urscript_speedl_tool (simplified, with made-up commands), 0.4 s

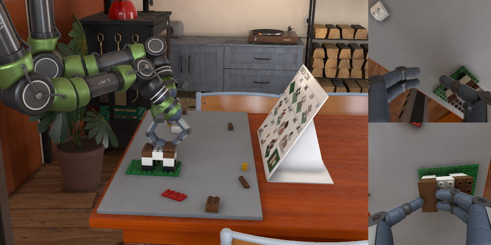R -44 520 1295, 6 100 0, -99 6 10, 21, tips 0 -19 129, 12 19 130, -12 19 131. L -59 497 1447, 0 100 0, 51 0 -86, 33, tips 0 26 130, 12 -24 131, -12 -25 131. Base. Camera 610, 0 33 95, 100 0 0

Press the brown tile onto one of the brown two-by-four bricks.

right: speedl(in_tool([0.002, -0.003, -0.010, 0.01, 0.00, 0.00]), a=5)
right: rq_move(208)
right: set_thumb([0.000, -0.012, 0.002])
right: set_index([0.000, 0.010, 0.002])
right: set_middle([0.000, 0.010, 0.001])
left: speedl(in_tool([0.000, 0.000, 0.000, 0.00, 0.00, 0.00]), a=5)
left: rq_move(188)
left: set_thumb([0.000, 0.000, 0.000])
left: set_index([0.000, 0.000, 0.000])
left: set_middle([0.000, 0.000, 0.000])
set_base([0.000, 0.000, 0.000])
